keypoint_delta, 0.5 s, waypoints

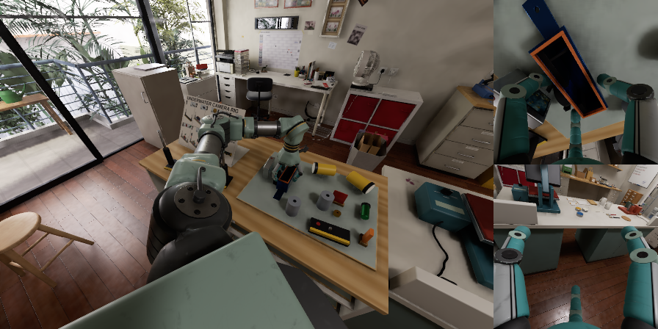R 467 392 -456, 80 29 52, 46 25 -85, 142, tips 0 -82 147, 71 41 147, -71 41 147. L 172 530 529, 0 100 0, 85 0 -53, 76, tips 0 45 147, 40 -23 147, -39 -23 147. Base. Head 63 41. Camera 596, 0 66 75, 100 0 0

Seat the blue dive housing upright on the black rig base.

R501500499 L500500500471500517528501482t500484497i483511496m517511496 B500500500
